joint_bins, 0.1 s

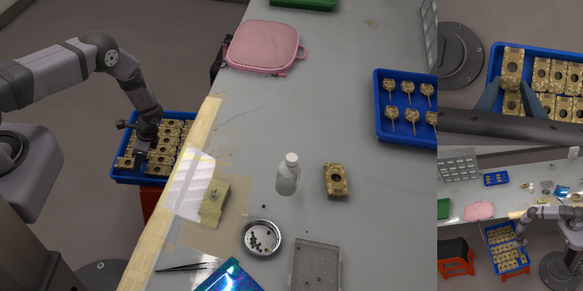R joints 29 90 74 36 29 -152, 420 -114 476, 1 32 -95, 100 -1 0, 45. Torso joints 739. Camera -352 -495 1506, 65 8 -76, 10 -99 -1

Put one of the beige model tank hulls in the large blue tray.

128 132 124 127 128 129 80 128
